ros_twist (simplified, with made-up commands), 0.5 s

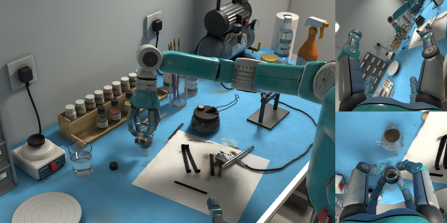R 467 -504 75, 10 32 -94, -44 86 24, 29, tips 0 -21 122, 22 0 122, 0 22 122, -22 0 122. L 401 82 293, 12 -99 -7, -99 -11 -10, 126, tips 0 73 123, 73 0 123, 0 -73 123, -73 0 123. Camera 506 482 787, -9 -83 -55, -100 10 2

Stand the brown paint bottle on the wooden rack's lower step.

right_twist: {linear: {x: 0.074, y: -0.033, z: 0.076}, angular: {x: -0.48, y: -0.01, z: 0.42}}
right_gripper: {position: 0.015}
right_thumb: {thumb_x: 0.000, thumb_y: 0.000, thumb_z: 0.000}
right_index: {index_x: 0.000, index_y: 0.000, index_z: 0.000}
right_middle: {middle_x: 0.000, middle_y: 0.000, middle_z: 0.000}
right_ring: {ring_x: 0.000, ring_y: 0.000, ring_z: 0.000}
left_twist: {linear: {x: 0.000, y: 0.000, z: 0.000}, angular: {x: 0.00, y: 0.00, z: 0.00}}
left_gripper: {position: 0.126}
left_thumb: {thumb_x: 0.000, thumb_y: 0.000, thumb_z: 0.000}
left_index: {index_x: 0.000, index_y: 0.000, index_z: 0.000}
left_middle: {middle_x: 0.000, middle_y: 0.000, middle_z: 0.000}
left_ring: {ring_x: 0.000, ring_y: 0.000, ring_z: 0.000}
